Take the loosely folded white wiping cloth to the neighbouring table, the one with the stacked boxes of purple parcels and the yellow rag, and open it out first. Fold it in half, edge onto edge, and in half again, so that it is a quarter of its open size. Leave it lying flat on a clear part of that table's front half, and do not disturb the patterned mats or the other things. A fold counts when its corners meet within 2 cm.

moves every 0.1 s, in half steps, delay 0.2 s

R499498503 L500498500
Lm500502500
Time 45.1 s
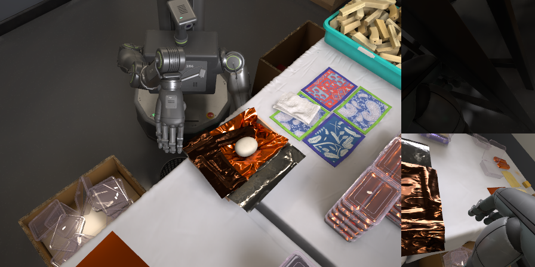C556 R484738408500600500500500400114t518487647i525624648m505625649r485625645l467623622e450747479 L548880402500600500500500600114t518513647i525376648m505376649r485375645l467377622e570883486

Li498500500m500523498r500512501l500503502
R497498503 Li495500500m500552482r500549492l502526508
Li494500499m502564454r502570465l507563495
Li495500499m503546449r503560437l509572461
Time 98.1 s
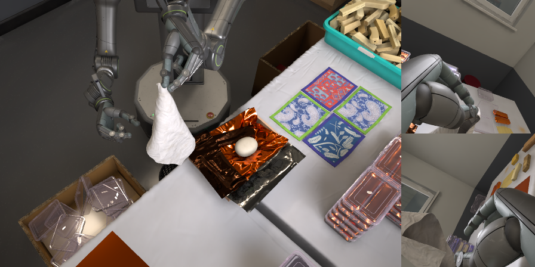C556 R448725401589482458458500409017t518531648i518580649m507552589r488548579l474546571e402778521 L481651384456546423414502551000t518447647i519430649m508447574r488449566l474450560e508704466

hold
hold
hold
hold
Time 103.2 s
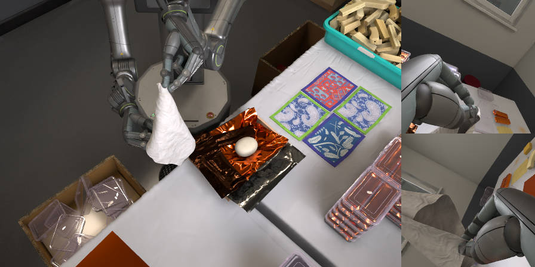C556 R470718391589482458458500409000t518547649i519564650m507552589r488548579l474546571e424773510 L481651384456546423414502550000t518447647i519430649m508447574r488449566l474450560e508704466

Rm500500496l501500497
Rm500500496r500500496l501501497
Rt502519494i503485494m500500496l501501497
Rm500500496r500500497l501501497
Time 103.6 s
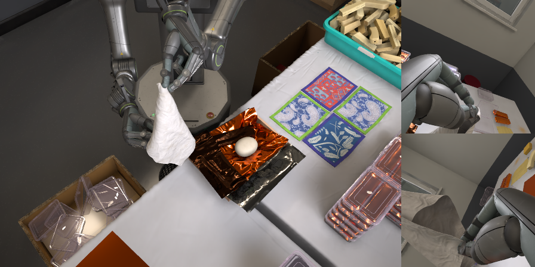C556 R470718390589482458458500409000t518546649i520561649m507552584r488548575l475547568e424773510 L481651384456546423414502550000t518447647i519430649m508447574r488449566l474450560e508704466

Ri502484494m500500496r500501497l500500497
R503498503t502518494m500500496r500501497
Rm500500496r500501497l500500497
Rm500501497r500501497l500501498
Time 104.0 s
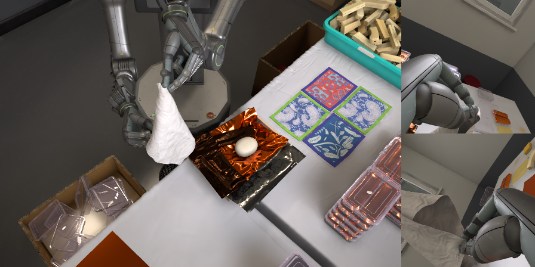C556 R470718391589482458458500409000t516548649i520562650m507552579r489548571l475548564e424773510 L481651384456546423414502550000t518447647i519430649m508447574r488449566l474450560e508704466

R503496501l500501498
Rm500502498r499501498l500501499
Rr499502499l500501499
Rl500501499
Rr500502499
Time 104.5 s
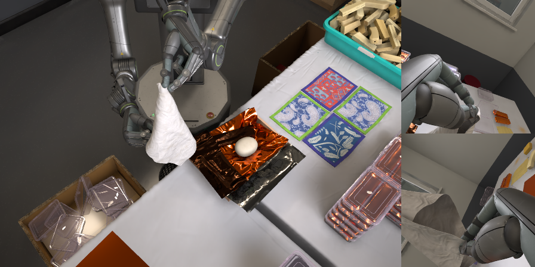C556 R471718390589482458458500409000t516548649i520561649m507554574r488550567l474549561e424772510 L481651384456546423414502551000t518447647i519430649m508447574r488449566l474450560e508704466

hold
hold
hold
hold
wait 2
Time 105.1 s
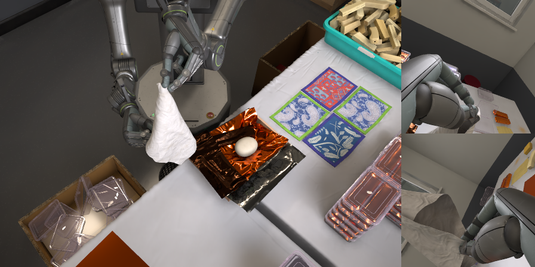C556 R471718390589482458458500409000t516548649i520561649m507554574r488551567l474550560e424772509 L481651384456546423414502551000t518447647i519430649m508447574r488449566l474450560e508704466

hold
hold
hold
hold
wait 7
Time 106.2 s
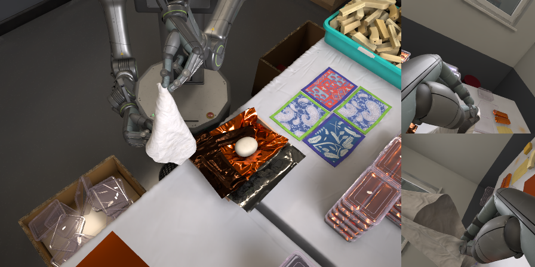C556 R471718390589482458458500409000t515548649i520561649m507554574r488551567l474550560e424772509 L481651384456546423414502551000t518447647i519430649m508447574r488449566l474450560e508704466

hold
hold
hold
hold
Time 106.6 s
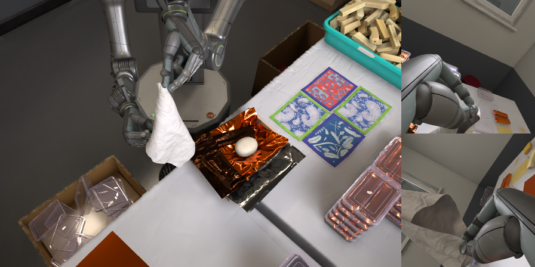C556 R471718390589482458458500409000t515548649i520561649m507554574r488551567l474550560e424772509 L481651384456546423414502551000t518447647i519430649m508447574r488449566l474450560e508704466

hold
hold
hold
R503500522501496504500 L510512492504490501500
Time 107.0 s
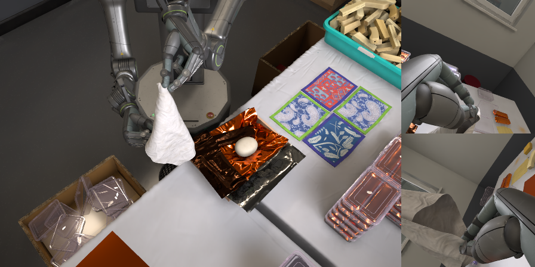C556 R471718390589482458458500409000t515548649i520561649m507554574r488551567l474550560e424772509 L481651384456546423414502551000t518447647i519430649m508447574r488449566l474450560e508704466

R505502540501492510500 L519526481509478501500
R504502556502490512500 L526538472511470501500
R501500559501488515500 L530542469513468500500
R489494550499490515500 L531544466513468500500
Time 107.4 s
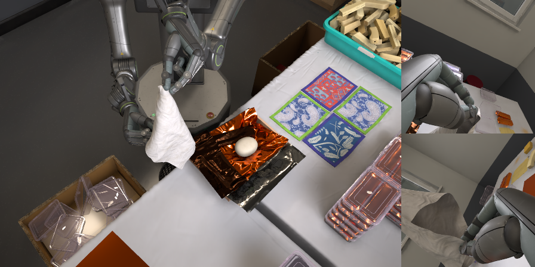C556 R471719393590484460459500409000t515548649i520561649m507554574r488551567l474550560e424773511 L483653382459548422412501547000t518447647i519430649m508447574r488449566l474450560e507704466

R477484537496494520500 L532544464513470500500
R455470517491500524500 L532544464510472499500
R438458498486504528500 L533544466509474497500
R422446480481510532500 L531542466509476497500
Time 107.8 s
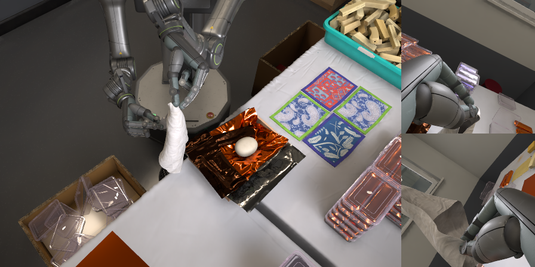C556 R470719401593492464464496407000t515548649i520561649m507554574r488551567l474550560e421775514 L488660376473553420405498531000t518447647i519430649m508447574r488449566l474450560e507702466

R411438467479514532500 L531542466508478497500
R408438457479516532500 L530542469507480496500
R413438447481516530500 L530542469507482496500
R426446436485516524500 L528542471508484497500
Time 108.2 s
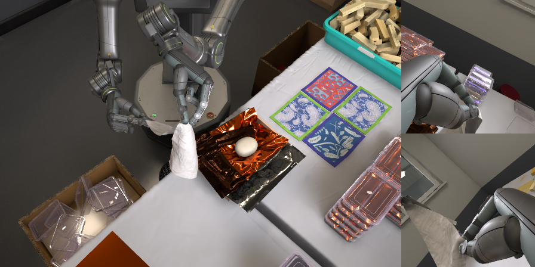C556 R458712399592504460462482409000t515548649i520561649m507554574r488551567l474550560e406771508 L493668370485558420401498517000t518447647i519430649m508447574r488449566l474450560e507700465

R440452427490516520500 L527542474508484497500
R459466417494514515500 L526542477508486497500
R476474409498514511500 L524542477508488497500
R490484402503512508500 L521540480506490498500
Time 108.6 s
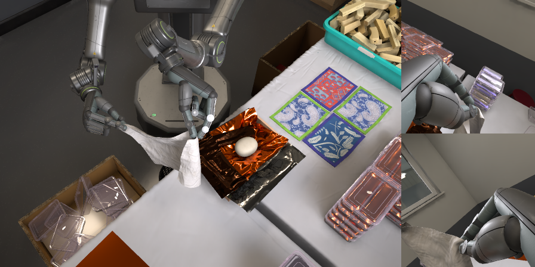C556 R445704388587514452458468415000t515548649i520561649m507554574r488551567l474550560e393762499 L498675365494562421400499507000t518447647i519430649m508447574r488449566l474450560e508699464

R499488397504512505500 L521540480506490500500
R504492393506512504500 L520540483506492500500
R508494392506512504500 L520540483506492500500
R510494391504512507500 L518540485506494500500
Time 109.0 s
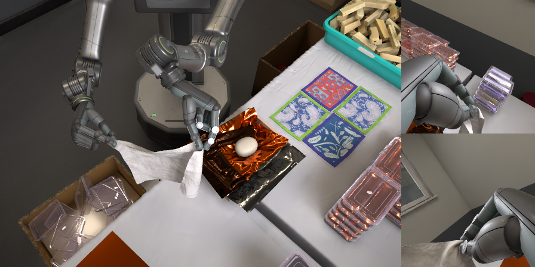C556 R441701372583518447455466418000t515548649i520561649m507554574r488551567l474550560e393753488 L501683361500565424400500501000t518447647i519430649m508447574r488449566l474450560e509698463

R510494393505512509500 L520540485
R510492393505512509500 L520540483504496501500
R510492393507514508500 L520542483504496501500
R510492393508514510500 L520540483504496501500
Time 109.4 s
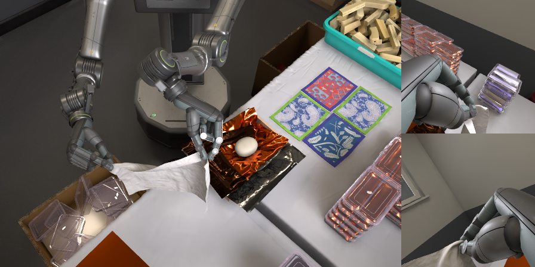C556 R442700352579523442451466420000t515548649i520561649m507554574r488551567l474550560e400739475 L505690357503567426400500497000t518447647i519430649m508447574r488449566l474450560e511697463

R510494399508516512500 L520538485
R509494427506512511500 L516528490503498501500
hold
hold
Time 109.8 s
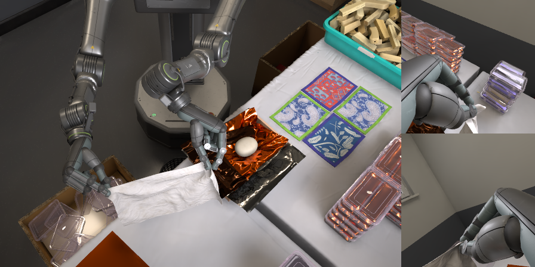C556 R443700336574528439448467421000t515548649i520561649m507554574r488551567l474550560e405727468 L507697354504569428400500495000t518447647i519430649m508447574r488449566l474450560e512697462

hold
hold
hold
hold
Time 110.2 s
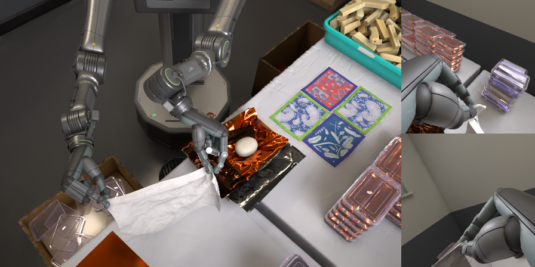C556 R443700331571531437446466423000t515548649i520560649m507554574r488551567l474550560e407722465 L508699354504569428400500494000t518447647i519431649m508447574r488449566l474450560e512697462

hold
hold
hold
hold
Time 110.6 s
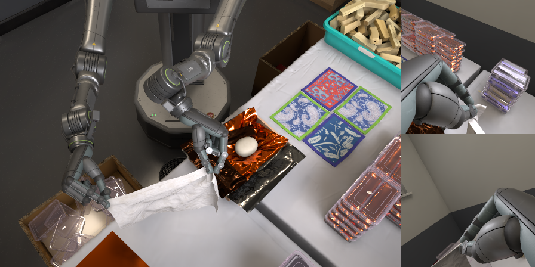C556 R443700331571531437446466423000t515548649i520560649m507554574r488551567l474550560e408722465 L508699354504569428400500494000t518447647i519431649m508447574r488449566l474450560e512697462

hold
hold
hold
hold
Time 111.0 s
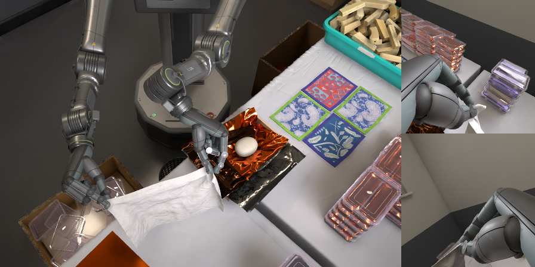C556 R443700331571531437446466423000t515547649i520560649m507554574r488551567l474550560e408722465 L508699354504569428400500494000t518447647i519431649m508447574r488449566l474450560e512697462

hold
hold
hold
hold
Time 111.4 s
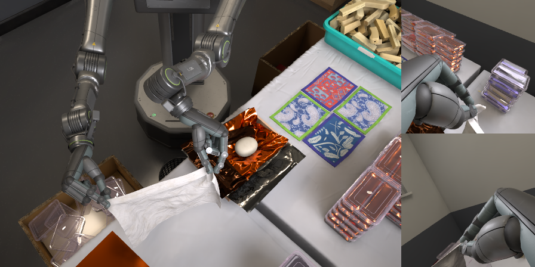C556 R443700331571531437446466423000t515547649i520560649m507554574r488551567l474550560e408722465 L508699354504569428400500494000t518447647i519431649m508447574r488449566l474450560e512697462

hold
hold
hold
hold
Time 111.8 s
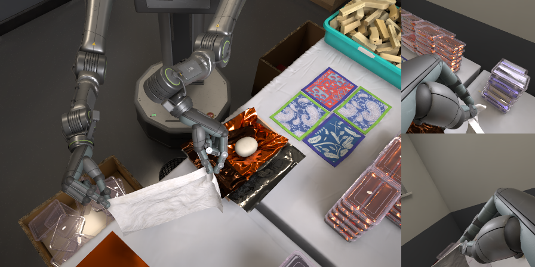C556 R443700331571531437446466423000t515547649i520560649m507554574r488551567l474550560e408722465 L508699354504569428400500494000t518447647i519431649m508447574r488449566l474450560e512697462

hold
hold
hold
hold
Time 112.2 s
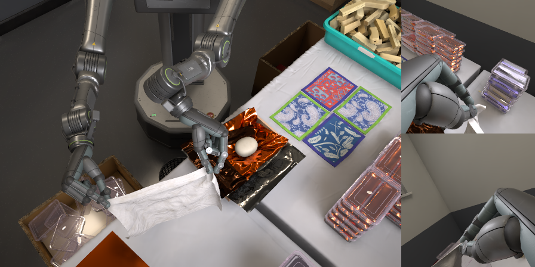C556 R443700331571531437446466423000t515547649i520560649m507554574r488551567l474550560e408722465 L508699354504569428400500494000t518447647i519431649m508447574r488449566l474450560e512697462

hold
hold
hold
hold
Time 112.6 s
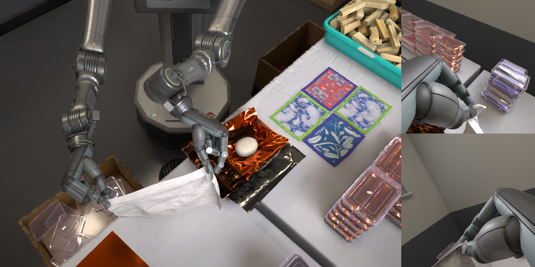C556 R443700331571531437446466423000t515547649i520560649m507554574r488551567l474550560e408722465 L508699354504569428400500494000t518447647i519431649m508447574r488449566l474450560e512697462

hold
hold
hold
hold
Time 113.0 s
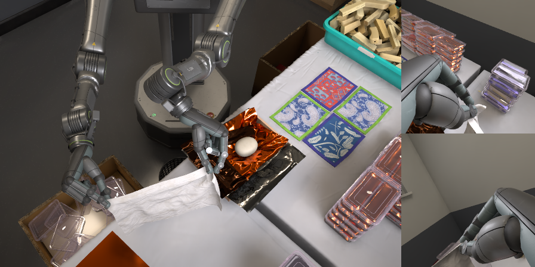C556 R443700331571531437446466423000t515547649i520560649m507554574r488551567l474550560e408722465 L508699354504569428400500494000t518447647i519431649m508447574r488449566l474450560e512697462

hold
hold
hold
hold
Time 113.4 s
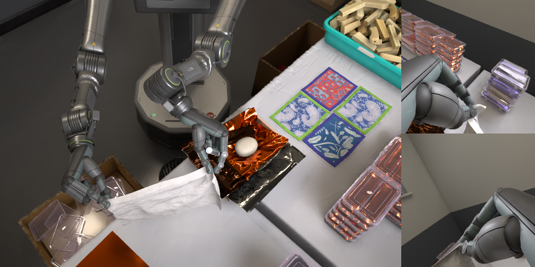C556 R443700331571531437446466423000t515547649i520560649m507554574r488551567l474550560e408722465 L508699354504569428400500494000t518447647i519431649m508447574r488449566l474450560e512697462

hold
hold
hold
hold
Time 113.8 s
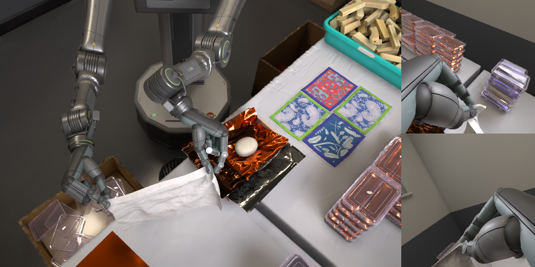C556 R443700331571531437446466423000t515547649i520560649m507554574r488551567l474550560e408722465 L508699354504569428400500494000t518447647i519431649m508447574r488449566l474450560e512697462

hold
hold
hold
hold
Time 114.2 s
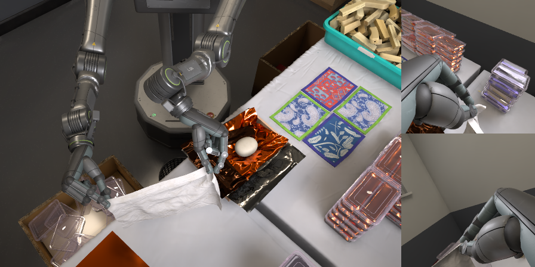C556 R443700331571531437446466423000t515547649i520560649m507554574r488551567l474550560e408722465 L508699354504569428400500494000t518447647i519431649m508447574r488449566l474450560e512697462

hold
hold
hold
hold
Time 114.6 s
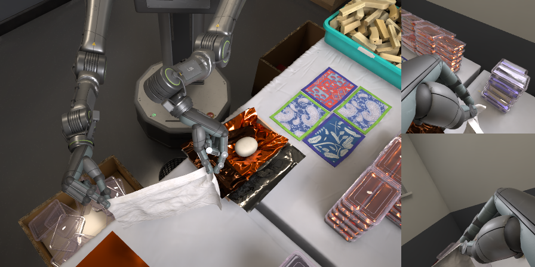C556 R443700331571531437446466423000t515547649i520560649m507554574r488551567l474550560e408722465 L508699354504569428400500494000t518447647i519431649m508447574r488449566l474450560e512697462

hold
R507520489501502502500 L508522493496502499500
R513544477501504504500 L514548480494504500500
R518564466504506505500 L519570470492508501500
R519572464506506506500 L522578465492510503500
R516574467507508508500 L523580467492512503500
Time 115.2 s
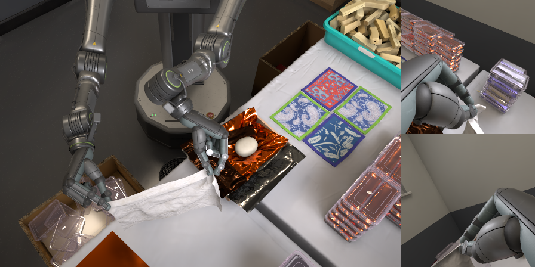C556 R444704328570532436446466423000t515547649i520560649m507554574r488551567l474550560e410720464 L509703352503568427400500495000t518447647i519431649m508447574r488449566l474450560e513700463

R514570472510508509500 L518578473494514502500
R508572485510506511500 L511576482498514501500
R499568496510506509500 L504574492504512501500
R486570513507502508500 L492570509510510499500
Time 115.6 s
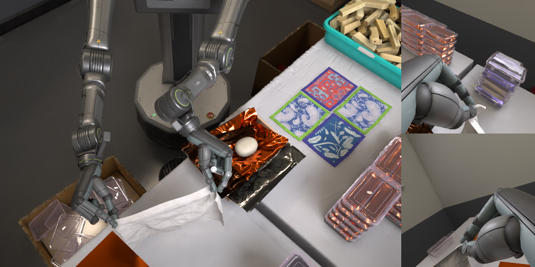C556 R447716322566538435444467424000t515547649i520560649m507554574r488551567l474550560e416713461 L511716346498565424400499502000t518447647i519431649m508447574r488449566l474450560e517707463

R478568529 L480568523515510499500
R469566540505498503500 L472566535520510497500
R465562548 L469564540524512496500
R464560550504496501500 L468560542527514493500
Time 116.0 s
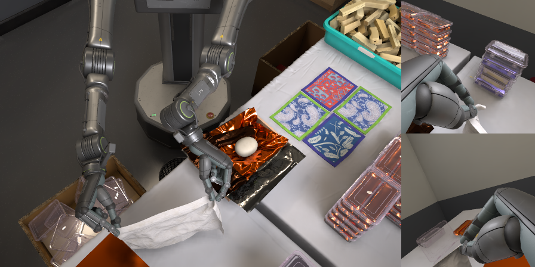C556 R445727322564543436445468423000t515547649i520560649m507554574r488551567l474550560e416714462 L510726346494569428400499507000t518447647i519431649m508447574r488449566l474450560e517711465

R465558552504496501500 L466560543529516492500
R462554551505496503500 L466556543533518491500
R462552551506496504500 L466554543535522490500
R464550550506494504500 L466552543537526492500
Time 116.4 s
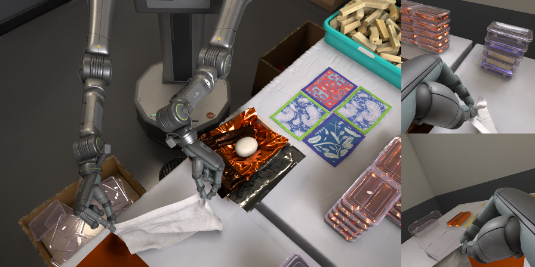C556 R439738328565545438446469422000t515547649i520560649m507554574r488551567l474550560e411728467 L505737352491578438401500514000t519447647i519431649m508447574r488449566l474450560e514716467

R464550550506494504500 L468552542537528492500
R465548548506494504500 L467550541537532492500
R465544546506496506500 L469546538537534490500
R468542542506496506500 L470542536535536490500
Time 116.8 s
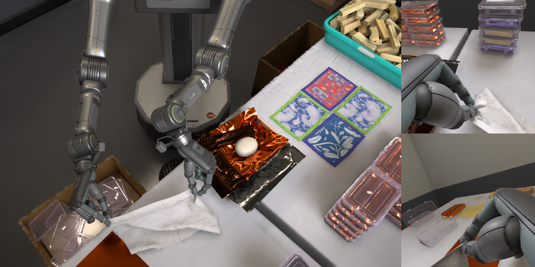C556 R433747336565548441449471419000t515547649i520560649m507554574r488551567l474550560e405737474 L498746359489589456404501527000t519448647i519431649m508447574r488449566l474450560e512717468

R470538542506496504500 L474538534535536490500
R471534539506496504500 L474536534533538493500
R471532539506496504500 L475534532533538493500
R470528537504496505500 L475532532532540494500
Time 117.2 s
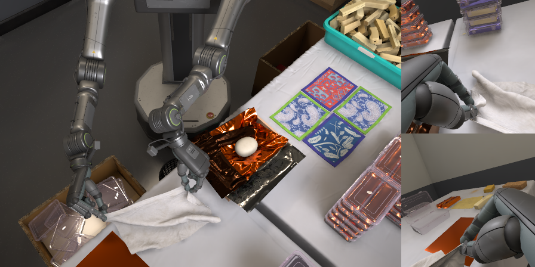C556 R428755342565552444451472417000t515547649i520560649m507554574r488551567l474550560e400744479 L493754365487596476411499545000t519448647i519431649m508447574r488449566l474450560e511717469

R470528537504496505500 L475530532530540494500
R472526537504496505500 L475528532528542497500
R472528537506496504500 L475528532528542497500
R470526537506496504500 L475528532527544499500
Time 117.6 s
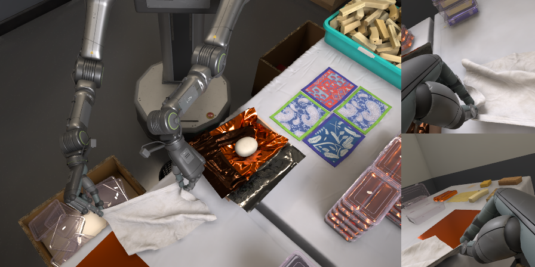C556 R423761348564555447454473416000t515547649i520560649m507554574r488551567l474550560e396749484 L488760370488599497422493562000t520448647i519431649m508447574r488449566l474450560e510715468

R470526536 L477528531525542500500
R478518529503498503500 L484520527520530502500
hold
L501502510
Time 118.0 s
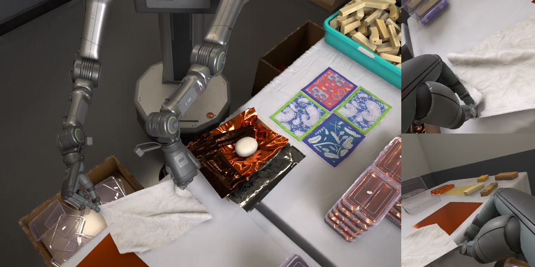C556 R419766353564558450456475414000t515547649i520560649m507554574r488551567l474550560e392752488 L483765375490599514438483577000t520447647i519431649m508447574r488449566l474450560e509712468

R499496504
hold
hold
L504496505
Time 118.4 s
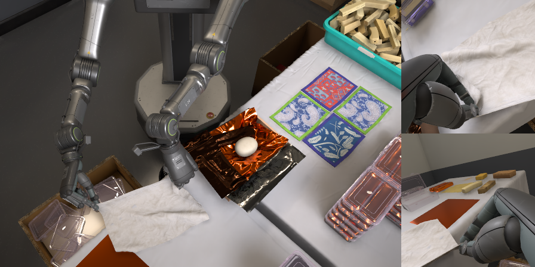C556 R417768355564559450456475414000t515547649i520560649m507554574r488551567l474550560e391754489 L481766377491598520444478580000t521447647i519431649m508447574r488449566l474450560e509711467

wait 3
Lt498490496i501510497m500500501l500500501
Lt497499498i500504498m500499504r500502503l501501502
Lt496511500i499497500m500503507r500503508l501502506
Lt496516501i499493501m500500509r500502507l501503509
Lt496516501i499492501m500501505r500501505
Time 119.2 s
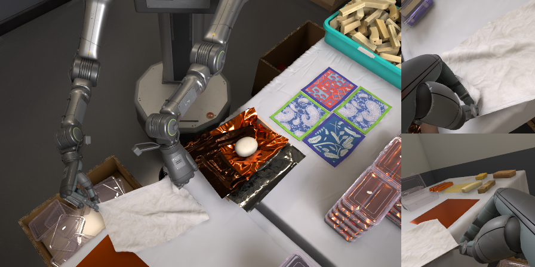C556 R417768355564559451456475414000t515547649i520560649m507554574r488551567l474550560e391753489 L481766377491598520444478580000t522449647i519432648m508446577r488450568l474451562e509711467

Lt499509501i499495501m500500503r500500502l500501505
Lt500503500i500499500m500500503r500500502
Lr500500502
Lm499500503r500500502
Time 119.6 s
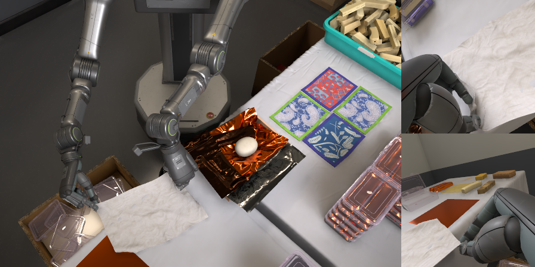C556 R417768355564559450456475414000t515547649i520560649m507554574r488551567l474550560e391753489 L481766377491598520444478580010t518465648i518424649m508448584r488452575l474454570e509711467

Lr500500502l501500500
L502498506m500500502r500500502
hold
Lm500500501
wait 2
